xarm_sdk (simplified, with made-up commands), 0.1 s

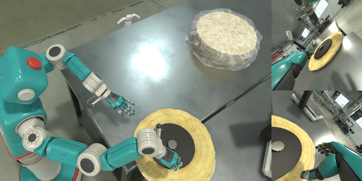R 411 -460 133, 16 7 -98, 51 -86 2, 57, tips 10 -2 82, 14 64 83, 2 64 82, -9 65 80, -19 64 70. L 383 -205 74, 13 -40 -91, -47 78 -41, 7, tips 37 -68 49, 13 -81 76, 3 -88 80, -8 -83 76, -26 -81 56. Camera 136 -549 898, 37 40 -84, 82 -57 8
right.set_servo_cartesian([410.5, -459.5, 133.3, 178.6, -10.1, 30.8])
right.set_gripper_position(758)
right.move_thumb(9.7, -2.2, 81.9)
right.move_index(13.9, 63.9, 82.9)
right.move_middle(2.1, 64.5, 82.1)
right.move_ring(-8.6, 64.6, 80.2)
right.move_little(-18.7, 64.1, 70.1)
left.set_servo_cartesian([382.8, -204.6, 74.1, -155.8, -4.9, -151.2])
left.set_gripper_position(93)
left.move_thumb(37.1, -68.1, 49.2)
left.move_index(13.2, -81.4, 76.1)
left.move_middle(2.5, -88.5, 79.5)
left.move_ring(-7.9, -82.7, 76.1)
left.move_little(-26.2, -81.1, 56.2)

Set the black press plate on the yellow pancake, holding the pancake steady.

right.set_servo_cartesian([411.2, -459.4, 133.3, 178.5, -10.0, 30.8])
right.set_gripper_position(762)
right.move_thumb(9.7, -2.4, 81.7)
right.move_index(13.9, 64.1, 82.6)
right.move_ring(-8.6, 64.8, 80.2)
right.move_little(-19.1, 64.2, 70.3)
left.set_servo_cartesian([382.9, -204.7, 73.8, -155.9, -4.9, -151.2])
left.move_thumb(36.9, -68.1, 49.4)
left.move_index(13.5, -81.3, 76.4)
left.move_middle(2.5, -88.6, 79.7)
left.move_ring(-7.9, -82.7, 76.0)
left.move_little(-26.3, -81.7, 55.7)
